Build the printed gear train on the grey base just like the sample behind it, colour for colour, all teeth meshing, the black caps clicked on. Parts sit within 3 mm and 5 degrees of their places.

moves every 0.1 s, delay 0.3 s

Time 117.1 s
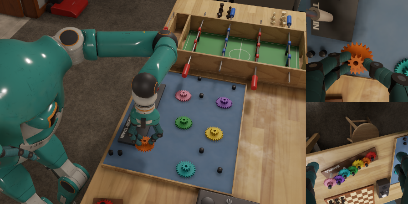C544 R416676361526596511538480590126t500425646i512574647m488574647e337646326 L493715428499600499599501486019t500518646i512482647m488482647e510673498

L503479544501502501500
L504489548500502500500
L504500550
L504505550501502501500
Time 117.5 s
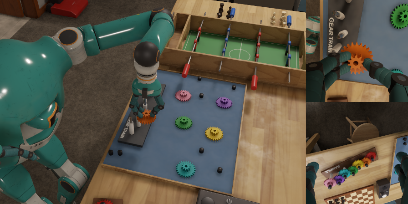C544 R416675361526596511538479590126t500425646i512574647m488574647e337646326 L495701446499600499599501483019t500518646i512482647m488482647e507661516

L503509550501502501500
L503511549500502500500
L503512548500502500500
L503513545500502500500
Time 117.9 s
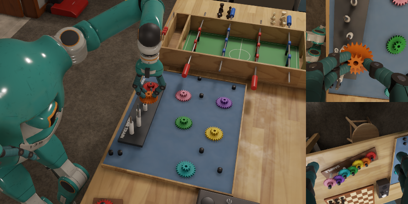C544 R416676361526596511538479590126t500425646i512574647m488574647e336646326 L497702468498600500598501480019t500518646i512482647m488482647e495656539

L503513535
L502512523501501500500
L501510514501501500500
L501507507
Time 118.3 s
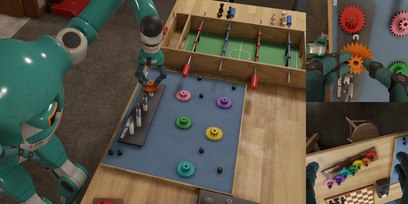C544 R416675361526596511538479590126t500425646i512574647m488574647e336646326 L498708488499600499597501478019t500518646i512482647m488482647e473645557

L500504502
hold
L500500500
hold
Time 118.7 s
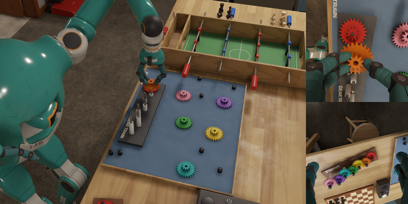C544 R416676361526596511538480590126t500425646i512574647m488574647e337646326 L499711494499600500597501477019t500518646i512482647m488482647e466641560

hold
L501503500501500500500
L501507499
L501508499
L500509500
L500513500
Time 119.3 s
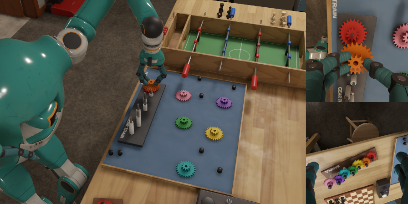C544 R416676361526596511538480590126t500425646i512574647m488574647e337646326 L499713494499600501597501477019t500518646i512482647m488482647e467641560

L500517500
L500514500
L500508500
L500505500
